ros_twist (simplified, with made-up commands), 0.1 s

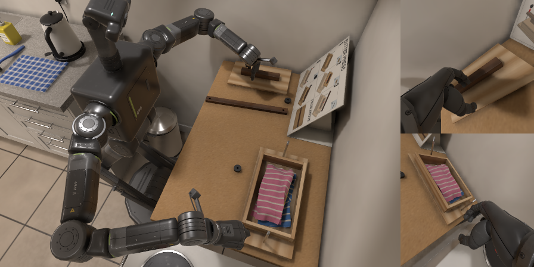R 512 -336 152, 0 0 -100, 88 48 0, 40, tips 15 19 124, 23 74 126, 6 74 125, -10 40 66, -22 39 60. L 402 477 79, 0 0 -100, 2 -100 0, 50, tips 15 -15 125, 23 -80 125, 6 -79 125, -10 -40 66, -21 -39 60. Base. Camera 561 -573 1045, -25 53 -81, 94 34 -6

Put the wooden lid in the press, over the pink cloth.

right_twist: {linear: {x: 0.000, y: 0.000, z: 0.000}, angular: {x: 0.00, y: 0.00, z: 0.00}}
right_gripper: {position: 0.040}
right_thumb: {thumb_x: 0.000, thumb_y: 0.000, thumb_z: 0.000}
right_index: {index_x: 0.000, index_y: 0.000, index_z: 0.000}
right_middle: {middle_x: 0.000, middle_y: 0.000, middle_z: 0.000}
right_ring: {ring_x: 0.000, ring_y: 0.000, ring_z: 0.000}
right_little: {little_x: 0.000, little_y: 0.000, little_z: 0.000}
left_twist: {linear: {x: 0.049, y: 0.135, z: 0.001}, angular: {x: 0.00, y: 0.00, z: 0.00}}
left_gripper: {position: 0.050}
left_thumb: {thumb_x: 0.000, thumb_y: 0.000, thumb_z: 0.000}
left_index: {index_x: 0.000, index_y: 0.000, index_z: 0.000}
left_middle: {middle_x: 0.000, middle_y: 0.000, middle_z: 0.000}
left_ring: {ring_x: 0.000, ring_y: 0.000, ring_z: 0.000}
left_little: {little_x: 0.000, little_y: 0.000, little_z: 0.000}
cmd_vel: {linear: {x: 0.000, y: 0.000}, angular: {z: 0.00}}
